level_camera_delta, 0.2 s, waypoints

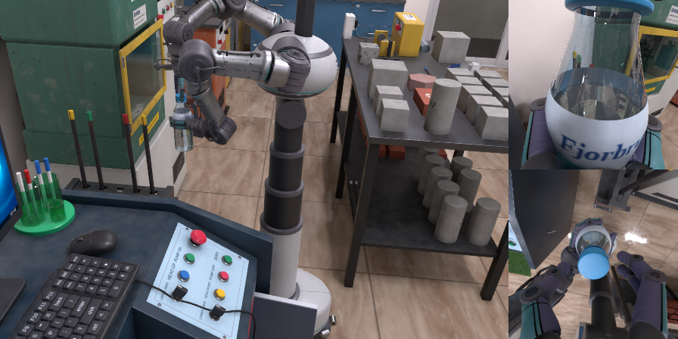R -191 480 1242, 0 100 0, -25 0 97, 47, tips 0 -29 96, 8 28 97, -8 29 97. L -212 563 1256, -84 7 54, 54 0 84, 22, tips 0 19 94, 8 -15 95, -8 -14 94. Camera 1573, 2 50 87, 100 -4 0

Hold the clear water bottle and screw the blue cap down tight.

R515468513500500500499t500500500i500500500m500500500 L500499496500500500486t500482494i500510498m500512497
